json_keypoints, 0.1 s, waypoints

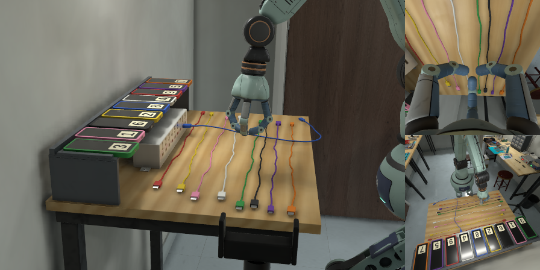R 399 113 92, 7 11 -99, -82 57 0, 15, tips 0 -16 133, 13 8 133, -14 8 133. Base. Camera 321 1302 474, 15 -94 -31, -99 -16 1
{"arm": {"points": [390.4, 100.8, 211.0, 413.7, 103.3, 92.0, 384.8, 123.5, 92.0], "thumb": [0.0, -15.7, 132.5], "index": [13.2, 7.8, 132.7], "middle": [-13.8, 7.6, 132.6]}, "base": [0.0, 0.0, 0.000]}

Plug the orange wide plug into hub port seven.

{"arm": {"points": [375.5, 126.6, 210.9, 398.1, 130.3, 91.8, 367.4, 148.6, 91.9], "thumb": [0.0, -16.6, 132.1], "index": [13.1, 7.8, 132.7], "middle": [-13.7, 7.5, 132.6]}, "base": [0.7, 0.1, 0.001]}
